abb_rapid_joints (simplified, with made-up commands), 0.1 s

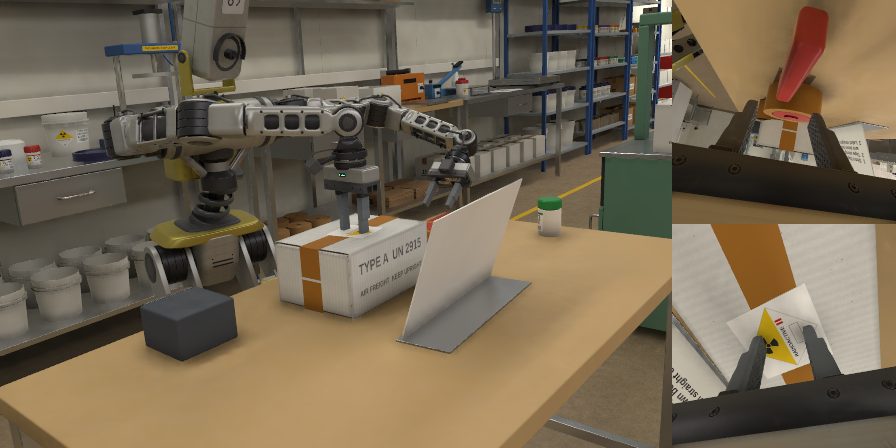R joints 98 -9 -102 48 -75 86 -45, 517 70 137, 0 0 -100, -98 -17 0, 42. L joints 102 97 -120 78 -36 80 74, 329 475 84, 22 -73 -64, 96 29 0, 56. Torso joints 350. Base. Camera 1532 -647 455, -81 54 -24, 57 82 -7
T_ROB_R: MoveAbsJ [98.4,-9.2,-102.1,47.8,-74.8,85.8,-44.6], v10, fine, tool0;
T_ROB_R: g_MoveTo 41.6;
T_ROB_L: MoveAbsJ [101.7,97.5,-120.3,78.3,-36.5,79.8,74.1], v10, fine, tool0;
T_ROB_L: g_MoveTo 55.9;
Set_torso [349.9];
Set_base [0.0,0.0,0.0];

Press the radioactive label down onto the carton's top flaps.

T_ROB_R: MoveAbsJ [98.2,-9.1,-102.3,47.8,-74.8,85.6,-43.3], v10, fine, tool0;
T_ROB_R: g_MoveTo 41.7;
Set_base [0.1,0.1,0.0];
